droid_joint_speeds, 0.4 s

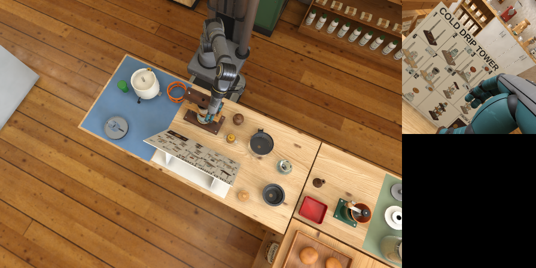R joints -33 16 4 57 -24 78 39, 484 236 273, 0 0 -100, 100 -7 0, 51, tips 22 9 105, 17 73 105, 3 72 105. Torso joints 374. Base. Camera 849 397 1346, -23 -15 -96, -46 89 -3

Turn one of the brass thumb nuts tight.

[0.07, -0.26, 0.03, 0.33, 0.15, -0.15, -0.23, 0.40, -0.012, -0.005, 0.000, 0.000, 0.000, 0.000, 0.000, 0.000, 0.000, 0.000, 0.000, 0.000, 0.000]
